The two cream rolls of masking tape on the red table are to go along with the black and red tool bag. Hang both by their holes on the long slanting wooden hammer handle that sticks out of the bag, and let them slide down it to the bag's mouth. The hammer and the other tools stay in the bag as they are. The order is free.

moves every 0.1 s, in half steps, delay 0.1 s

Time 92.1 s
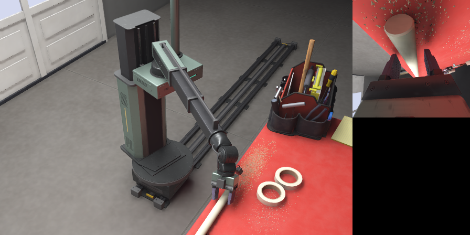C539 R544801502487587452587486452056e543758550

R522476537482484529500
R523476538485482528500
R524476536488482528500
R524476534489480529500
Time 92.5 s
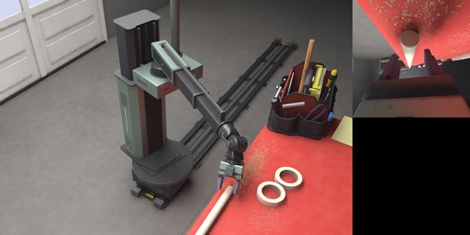C539 R549796510477576440594501465056e551758564

R524476534489480529500
R524476534489480529500
R528476531491480530500
R529478530494480529500
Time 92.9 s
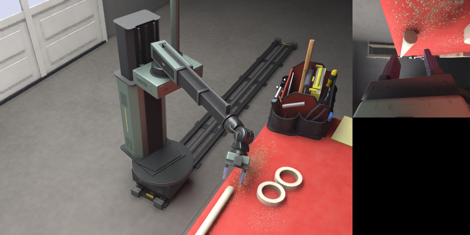C539 R554790517471565430596520479056e558758575

R535480527495478530500
R537480523495478530500
R543480522496480528500
R548482518498480529500
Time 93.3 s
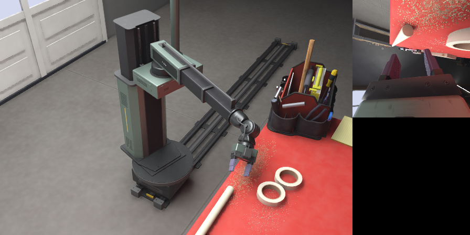C539 R562786523469556423591541493056e566758583

R554482515500480531500
R556484512500480531500
R558486513502482532500
R556488512504482531500
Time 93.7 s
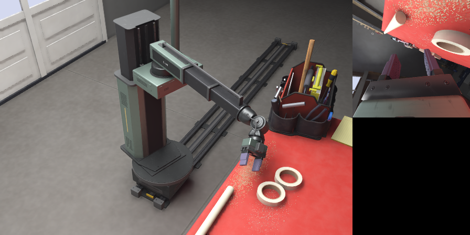C539 R574782526469549418579561506056e577758587

R558490513504482531500
R559492511505482529500
R563494509507482530500
R567496506509484531500
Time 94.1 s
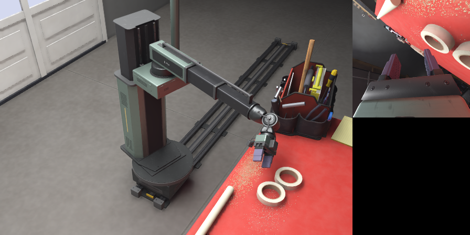C539 R587780529470545416561577519056e588758590

R568498504508486529500
R564500502509486524500
R547500501506490518500
R531500500504494509500
